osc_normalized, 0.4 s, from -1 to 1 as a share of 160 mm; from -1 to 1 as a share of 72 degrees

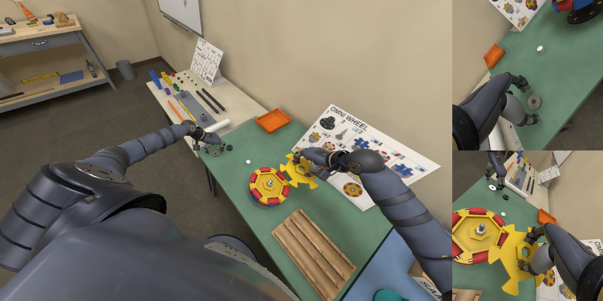R 514 -93 994, 1 -1 -100, 64 77 0, 43, tips 15 19 124, 24 76 125, 6 76 125, -10 41 57, -22 41 52. L 515 322 836, 0 -1 -100, -68 73 -1, 61, tips 15 -9 125, 24 -85 126, 6 -85 126, -10 -40 66, -21 -39 59. Base. Camera 114 34 1521, 51 28 -81, 47 -88 0

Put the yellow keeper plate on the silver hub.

[-0.382, 0.402, 0.140, 0.001, 0.003, 0.122, 0.42, 0.000, 0.000, 0.000, 0.000, 0.000, 0.000, 0.000, 0.000, 0.000, 0.000, 0.000, 0.000, 0.000, 0.000, 0.000, 0.000, 0.000, 0.000, 0.000, 0.000, 0.000, -0.27, 0.000, 0.000, 0.000, 0.000, 0.000, 0.000, 0.000, 0.000, 0.000, 0.000, 0.000, 0.000, 0.000, 0.000, 0.000, 0.000, 0.000, 0.000]
